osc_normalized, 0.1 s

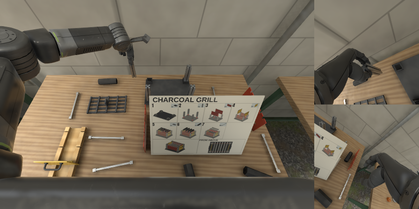R 241 -499 1101, 0 0 -100, 100 -9 0, 40, tips 15 19 125, 24 74 125, 6 74 125, -10 40 66, -22 39 59. L 635 135 963, -2 0 -100, -99 -11 2, 19, tips 15 -28 124, 23 -62 125, 6 -61 125, -10 -42 56, -22 -42 51. Base. Head 0 58. Camera 61 -2 1457, 53 0 -85, 0 -100 0

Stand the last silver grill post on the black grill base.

[0.000, 0.000, 0.000, 0.000, 0.000, 0.000, 0.15, 0.000, 0.000, 0.000, 0.000, 0.000, 0.000, 0.000, 0.000, 0.000, 0.000, 0.000, 0.000, 0.000, 0.000, 0.000, -0.001, -0.131, -0.011, 0.000, 0.002, -0.047, 0.92, 0.000, 0.000, 0.000, 0.000, 0.000, 0.000, 0.000, 0.000, 0.000, 0.000, 0.000, 0.000, 0.000, 0.000, 0.000, 0.000, 0.000, 0.000, 0.000, 0.000]
